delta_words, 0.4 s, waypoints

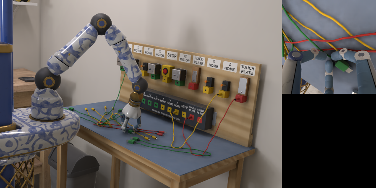R -30 574 1679, -20 95 24, 58 31 -75, 12, tips 0 -14 132, 12 7 133, -12 7 132. Base. Camera 582, 2 23 97, 100 -7 0

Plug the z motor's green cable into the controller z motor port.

R right 12 down 1 near 25 cw 1 open 1t500500500i500500500m500500500 B500500500
